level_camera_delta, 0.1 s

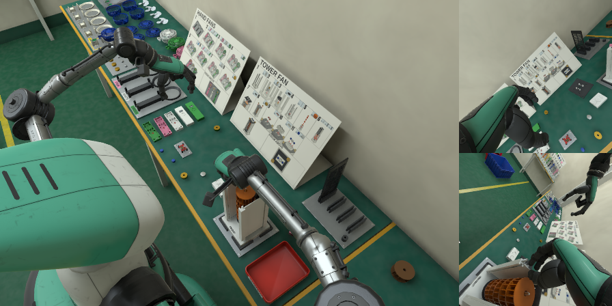R -20 739 483, 17 97 15, -59 -2 81, 5, tips 15 37 125, 24 57 125, 6 57 125, -9 41 57, -21 39 53. L -185 650 753, 0 100 0, -92 0 -39, 66, tips 15 -6 124, 24 -87 125, 6 -87 125, -10 -40 66, -21 -39 60. Base. Camera 985, -3 79 61, 100 4 0

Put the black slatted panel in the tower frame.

R524475505499501501514t500493500i500506500m500507500r500499504l500500503 L500500500500500500499t500500500i500500500m500500500l500499499 B500500500
